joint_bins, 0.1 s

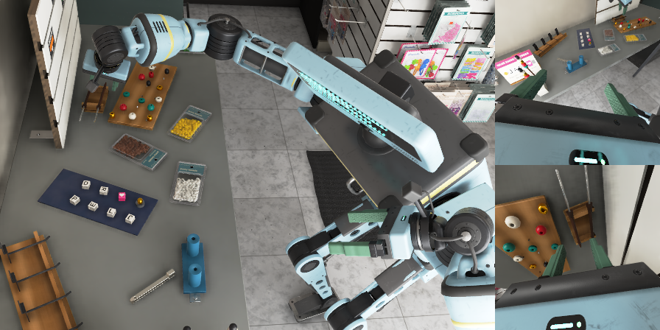R joints 143 55 -99 63 69 -100 123, 611 -589 884, 2 -46 -89, 87 -44 24, 46. L joints 114 62 -15 142 102 -84 17, 378 191 1072, 60 -62 -50, -79 -53 -30, 110. Torso joints 234. Base. Camera 870 590 1832, -38 -58 -72, -89 44 11

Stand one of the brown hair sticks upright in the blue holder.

128 127 128 127 128 128 128 108 128 128 128 128 128 128 128 255 128 128 128 128
